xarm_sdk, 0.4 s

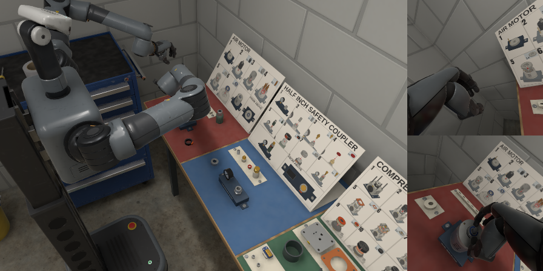R 529 151 909, -5 3 -100, 98 21 -4, 11, tips 17 27 108, 26 64 109, 6 45 64, -14 43 57. L 590 406 1013, 33 17 -93, -81 -45 -37, 26, tips 17 -26 123, 25 -68 124, 6 -68 124, -13 -41 67. Base. Camera 28 -845 1861, 36 60 -71, 86 -52 0
right.set_servo_cartesian([529.1, 150.6, 909.1, -177.7, -2.4, 101.8])
right.set_gripper_position(100)
right.move_thumb(17.2, 26.6, 107.6)
right.move_index(25.5, 64.1, 109.1)
right.move_middle(5.6, 44.8, 63.9)
right.move_ring(-13.6, 43.1, 56.8)
left.set_servo_cartesian([590.3, 406.3, 1013.3, -158.1, -0.4, -61.4])
left.set_gripper_position(232)
left.move_thumb(16.5, -25.7, 123.4)
left.move_index(25.5, -68.5, 124.1)
left.move_middle(5.6, -68.3, 124.4)
left.move_ring(-13.1, -40.5, 66.7)
base.move(0.0, 0.0, 0.0)

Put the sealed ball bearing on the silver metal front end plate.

right.set_servo_cartesian([529.2, 150.6, 909.5, -177.8, -2.5, 101.8])
right.set_gripper_position(120)
right.move_thumb(17.2, 24.5, 107.7)
right.move_index(25.5, 65.1, 109.1)
right.move_middle(5.6, 44.8, 63.8)
right.move_ring(-13.5, 43.2, 56.8)
left.set_servo_cartesian([590.3, 406.1, 1013.4, -158.1, -0.4, -61.4])
left.set_gripper_position(233)
left.move_thumb(16.6, -25.7, 123.4)
left.move_index(25.9, -68.4, 124.2)
left.move_middle(5.6, -68.3, 124.5)
left.move_ring(-13.3, -40.7, 66.0)
